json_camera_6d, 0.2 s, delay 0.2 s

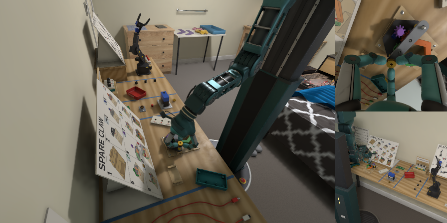R 52 137 631, -4 76 64, 89 -26 37, 25, tips 0 -21 136, 18 10 136, -18 10 136. Base. Camera 565, 5 -77 -64
{"arm": {"position": [0.052, 0.137, 0.631], "rotation": [-0.450, -0.589, 0.671, 0.892, -0.262, 0.368], "gripper": 0.025, "thumb": [0.000, -0.021, 0.136], "index": [0.018, 0.010, 0.136], "middle": [-0.018, 0.010, 0.136]}, "base": [0.000, 0.000, 0.000]}

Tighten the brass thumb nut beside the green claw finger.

{"arm": {"position": [0.051, 0.139, 0.633], "rotation": [-0.468, -0.586, 0.662, 0.882, -0.271, 0.385], "gripper": 0.020, "thumb": [0.000, -0.016, 0.136], "index": [0.014, 0.008, 0.136], "middle": [-0.014, 0.008, 0.136]}, "base": [0.000, 0.000, 0.000]}
